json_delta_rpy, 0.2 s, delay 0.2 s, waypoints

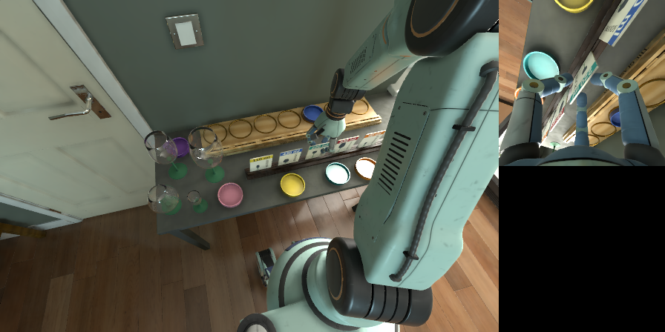R 371 -155 108, -7 0 -100, 100 0 -7, 32, tips 0 -25 146, 20 12 146, -21 12 146. Base. Head -14 62. Camera 34 195 717, 45 -11 -88, -24 -97 0

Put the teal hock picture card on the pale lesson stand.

{"arm": {"position": {"x": 0.0, "y": 0.0, "z": -32.0}, "rotation": {"roll": -0.1, "pitch": -0.6, "yaw": 0.0}, "grip": 0.23, "thumb": {"thumb_x": 0.0, "thumb_y": -0.3, "thumb_z": 0.1}, "index": {"index_x": 0.1, "index_y": 0.7, "index_z": 0.2}, "middle": {"middle_x": -0.8, "middle_y": -0.2, "middle_z": 0.2}}, "base": {"forward": 0.0, "left": 0.1, "turn_left": 0.0}, "head": {"pan": 0.1, "tilt": 0.0}}
